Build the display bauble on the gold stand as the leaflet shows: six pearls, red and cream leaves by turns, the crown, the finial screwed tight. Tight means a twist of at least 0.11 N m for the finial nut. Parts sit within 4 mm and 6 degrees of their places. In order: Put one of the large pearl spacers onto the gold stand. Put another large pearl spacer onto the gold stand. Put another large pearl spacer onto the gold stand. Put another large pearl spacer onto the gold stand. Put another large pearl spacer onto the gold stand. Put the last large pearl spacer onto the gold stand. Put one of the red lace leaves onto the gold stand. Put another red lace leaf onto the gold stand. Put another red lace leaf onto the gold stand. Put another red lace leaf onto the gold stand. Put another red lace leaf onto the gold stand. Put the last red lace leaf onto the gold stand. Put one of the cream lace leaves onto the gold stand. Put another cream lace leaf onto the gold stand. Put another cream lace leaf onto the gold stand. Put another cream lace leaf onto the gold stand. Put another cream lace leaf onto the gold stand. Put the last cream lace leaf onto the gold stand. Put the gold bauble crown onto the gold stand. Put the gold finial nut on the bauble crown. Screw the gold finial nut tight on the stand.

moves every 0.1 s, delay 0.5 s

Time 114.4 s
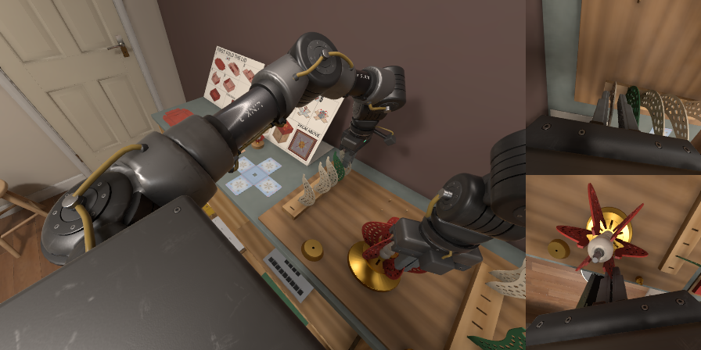C546 R572612286500600500595500469001e610516245 L573624377500600500426500433016e519537347

hold
hold
R499498499 L500499500
R499491497 L500491500
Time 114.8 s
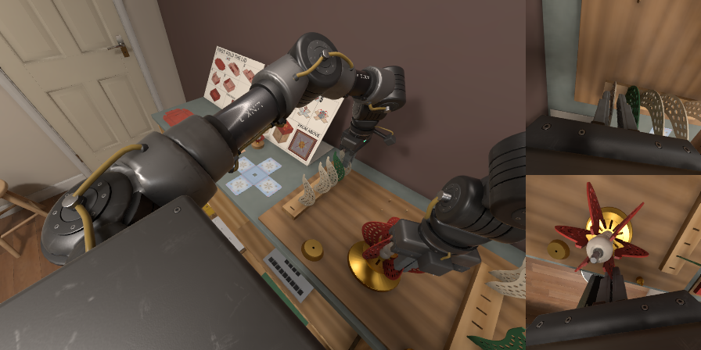C546 R572612286500600501595500468002e610516245 L573624377500600500426500433006e520537347

R498482494500502500500 L501482498
R498474492500510500500 L507473491
R499469492500521500500 L514469482500499500500
R504470492500536500500e501481484 L524467469500496500500
